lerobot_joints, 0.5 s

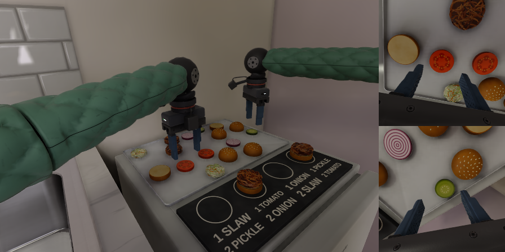R joints 42 34 -46 79 50 -92 -48, 862 -317 67, 0 0 -100, 97 -23 0, 66. L joints 45 20 -62 88 48 -95 65, 771 5 62, 0 0 -100, 18 -98 0, 65. Torso joints 915. Base. Camera 304 191 337, 85 -37 -37, -41 -91 -5
{"right_j1.pos": 41.9, "right_j2.pos": 34.5, "right_j3.pos": -46.0, "right_j4.pos": 78.9, "right_j5.pos": 50.4, "right_j6.pos": -92.1, "right_j7.pos": -48.3, "right_grip.pos": 60, "left_j1.pos": 45.1, "left_j2.pos": 20.2, "left_j3.pos": -62.2, "left_j4.pos": 87.6, "left_j5.pos": 47.6, "left_j6.pos": -94.7, "left_j7.pos": 65.0, "left_grip.pos": 59, "t1.pos": 914.7, "forward.pos": 0.0, "left.pos": 0.0, "turn_left.pos": 0.0}

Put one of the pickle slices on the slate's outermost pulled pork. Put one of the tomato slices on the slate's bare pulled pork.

{"right_j1.pos": 42.2, "right_j2.pos": 34.0, "right_j3.pos": -46.7, "right_j4.pos": 76.9, "right_j5.pos": 50.3, "right_j6.pos": -90.3, "right_j7.pos": -52.3, "right_grip.pos": 60, "left_j1.pos": 45.0, "left_j2.pos": 20.1, "left_j3.pos": -62.2, "left_j4.pos": 86.3, "left_j5.pos": 47.3, "left_j6.pos": -93.7, "left_j7.pos": 64.1, "left_grip.pos": 59, "t1.pos": 914.8, "forward.pos": 0.1, "left.pos": 0.1, "turn_left.pos": 0.0}
